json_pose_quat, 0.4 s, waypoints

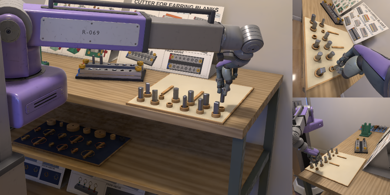R 546 -426 81, 0 0 -100, 70 71 0, 6, tips 15 37 122, 24 57 122, 6 59 123, -8 29 67, -17 31 59. Base. Camera -864 -854 626, 83 42 -37, 45 -89 1
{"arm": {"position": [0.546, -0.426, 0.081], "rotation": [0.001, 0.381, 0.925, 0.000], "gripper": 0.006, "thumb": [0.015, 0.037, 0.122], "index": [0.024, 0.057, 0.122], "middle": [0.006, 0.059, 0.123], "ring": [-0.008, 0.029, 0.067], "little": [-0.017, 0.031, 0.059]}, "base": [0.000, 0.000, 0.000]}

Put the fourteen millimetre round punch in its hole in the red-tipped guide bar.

{"arm": {"position": [0.545, -0.426, 0.090], "rotation": [0.005, 0.385, 0.923, -0.001], "gripper": 0.000, "thumb": [0.016, 0.044, 0.119], "index": [0.023, 0.054, 0.121], "middle": [0.006, 0.055, 0.121], "ring": [-0.008, 0.029, 0.064], "little": [-0.016, 0.031, 0.059]}, "base": [0.000, 0.000, 0.001]}
